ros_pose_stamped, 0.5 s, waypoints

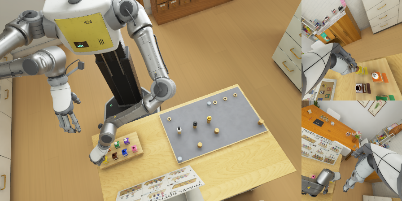R 562 10 548, 0 0 -100, 100 0 0, 104, tips 9 -10 133, 25 112 135, 7 113 135, -11 113 131. L 606 -41 109, 0 0 -100, -61 79 0, 0, tips 17 -42 135, 26 -55 135, 7 -55 135, -11 -44 71. Base. Camera 951 365 1253, -51 -9 -86, 5 99 -13
right_pose: {position: {x: 0.5621, y: 0.0099, z: 0.5478}, orientation: {x: -0.707, y: -0.707, z: 0.001, w: 0.000}}
right_gripper: {position: 0.1037}
right_thumb: {thumb_x: 0.0088, thumb_y: -0.0100, thumb_z: 0.1331}
right_index: {index_x: 0.0249, index_y: 0.1122, index_z: 0.1349}
right_middle: {middle_x: 0.0065, middle_y: 0.1127, middle_z: 0.1353}
right_ring: {ring_x: -0.0114, ring_y: 0.1131, ring_z: 0.1314}
left_pose: {position: {x: 0.6059, y: -0.0406, z: 0.1091}, orientation: {x: 0.322, y: -0.947, z: 0.000, w: 0.000}}
left_gripper: {position: 0.0000}
left_thumb: {thumb_x: 0.0171, thumb_y: -0.0425, thumb_z: 0.1350}
left_index: {index_x: 0.0257, index_y: -0.0550, index_z: 0.1355}
left_middle: {middle_x: 0.0069, middle_y: -0.0550, middle_z: 0.1350}
left_ring: {ring_x: -0.0109, ring_y: -0.0437, ring_z: 0.0714}
base: {forward: 0.0000, left: 0.0000, turn_left: 0.000}

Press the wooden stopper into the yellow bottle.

right_pose: {position: {x: 0.5618, y: 0.0103, z: 0.5479}, orientation: {x: -0.707, y: -0.707, z: 0.002, w: 0.000}}
left_pose: {position: {x: 0.6043, y: -0.0397, z: 0.0948}, orientation: {x: 0.322, y: -0.947, z: 0.000, w: 0.001}}
left_thumb: {thumb_x: 0.0181, thumb_y: -0.0504, thumb_z: 0.1321}
left_index: {index_x: 0.0247, index_y: -0.0501, index_z: 0.1344}
left_middle: {middle_x: 0.0069, middle_y: -0.0516, middle_z: 0.1338}
left_ring: {ring_x: -0.0109, ring_y: -0.0437, ring_z: 0.0677}
base: {forward: 0.0001, left: 0.0000, turn_left: 0.000}
